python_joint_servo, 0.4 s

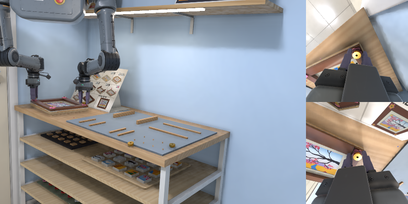R joints -19 9 -21 106 -7 -85 48, 280 -143 59, 0 0 -100, -31 -95 1, 33. L joints -4 -3 -17 90 48 -85 57, 380 175 59, 0 0 -100, 100 -5 0, 33. Torso joints 618. Base. Camera -1482 -280 402, 97 -16 -18, -15 -99 6
right.servo_j([-0.340, 0.151, -0.363, 1.845, -0.127, -1.479, 0.830])
right.gripper.move(0.033)
left.servo_j([-0.073, -0.046, -0.300, 1.570, 0.829, -1.485, 0.987])
left.gripper.move(0.033)
torso.move(0.618)
base.move(0.000, 0.000, 0.000)

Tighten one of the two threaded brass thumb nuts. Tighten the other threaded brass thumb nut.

right.servo_j([-0.339, 0.151, -0.364, 1.845, -0.124, -1.479, 0.833])
right.gripper.move(0.000)
left.servo_j([-0.073, -0.046, -0.299, 1.570, 0.830, -1.485, 0.987])
left.gripper.move(0.000)
